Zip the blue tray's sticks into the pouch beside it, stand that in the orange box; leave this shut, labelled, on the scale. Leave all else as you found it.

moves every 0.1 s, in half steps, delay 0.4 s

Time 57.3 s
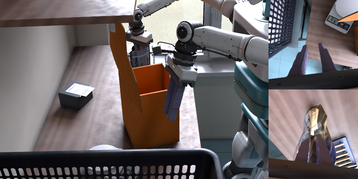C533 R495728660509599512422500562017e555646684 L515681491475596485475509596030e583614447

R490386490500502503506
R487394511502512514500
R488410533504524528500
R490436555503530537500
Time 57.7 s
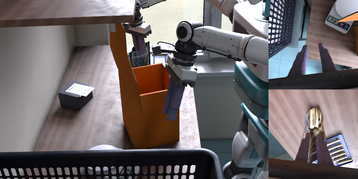C533 R493714659509599511422500562017e555642683 L515681491475596485475509596030e583614447

R488464568500532537500
R489496576496528532500
R491522580493524527500
R496550584488520523500
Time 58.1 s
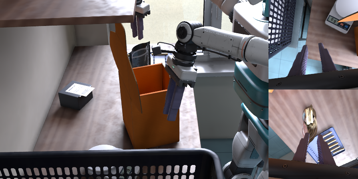C533 R491689662495599513431487571023e562638687 L515681490475596485475509596030e583614447

R496572586486516519500
R497582589484512518500
R499584590483512517500e560558509
R501584590483512517500e551554505
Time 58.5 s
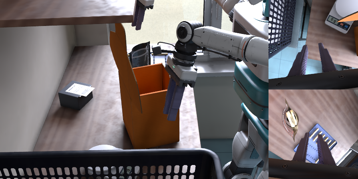C533 R489689677476596513450477583023e572647693 L515681490475596485475509596030e583614447

R506582586484512518500
R516580583484512518500
R527576582484512518500
R538570577486514519500e551554490
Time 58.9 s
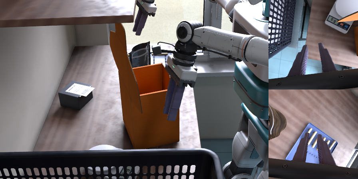C533 R489706697464593504462482591023e586660697 L515681490475596485475509596030e584614447

R549568575488514521500e552560486
R560564571489514519500e554560480
R571560566489514519500e552558476
R577556561489514519500e548556471
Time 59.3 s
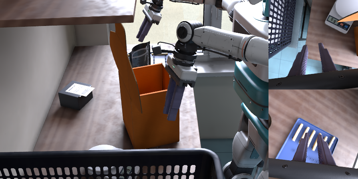C533 R492724716451587496473489596023e597670697 L515681491475596485475509596030e583614447

R578550556490512517500e538550471
R558536542493508512500
R536524526497506508500
R516510512499504504500
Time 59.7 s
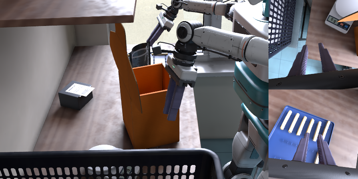C533 R505738732438578494484496599023e608683692 L515681491475596485475509596030e584614447

hold
hold
hold
R500516497501508498500
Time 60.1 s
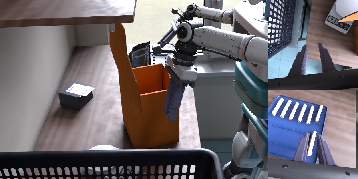C533 R519747741430571494492500600023e614691688 L515681491475596485475509596030e584614447

R501534496500516500500
R502540497500516500500
R501538498500510500500
R498528499
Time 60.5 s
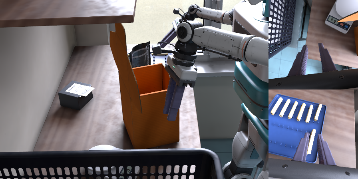C533 R519747742429570495492500600023e614692687 L515681490475596485475509596030e583614447

R500520500500500500489
hold
hold
hold
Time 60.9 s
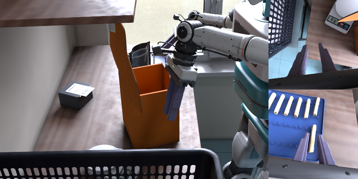C533 R519755741429571502502500600023e617695685 L515681490475596485475509596030e583614447

hold
hold
R500496500
R498474499498500499500e506494499
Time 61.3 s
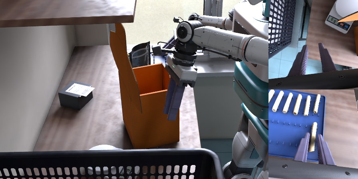C533 R519758741429571502502500600013e616696684 L515681491475596485475509596030e583614447

R495448494497500498500
R478432472494494488500
R462426447488488479500
R446426428484484471500
R438430418482482467500e419426540
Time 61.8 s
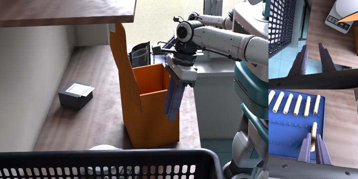C533 R519755741430571502502500600013e617695685 L514681491475596485475509596030e583614447

R439432414481482464500e400426531
R444430414483480465500e396416521
R446426414490480470500e401412510
R452426413496480475500e411418500
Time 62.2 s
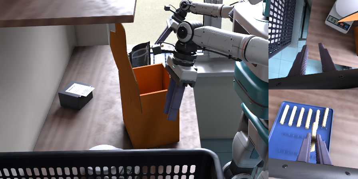C533 R512739731441580490496509600013e612682692 L515681491475596485475509596030e583614447

R459428411502478480500
R464426410509476484500
R471426410518476489500
R477424409525474493500
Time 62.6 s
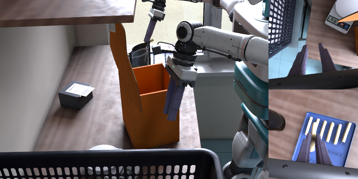C533 R497722709468591473484523596013e585660697 L514681491475596484475509596030e583614447

R483424411528472498500
R487426412532472501500
R496434418531468498500
R504446426529464491500
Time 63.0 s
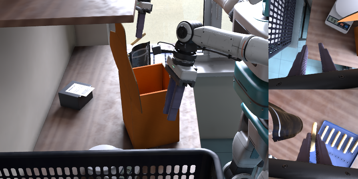C533 R490705689484596479469516594013e574649694 L514681491475596484475509596030e583614447

R518466441523460482500
R529484454517458473500
R531498471511462471500
R529504484506470475500
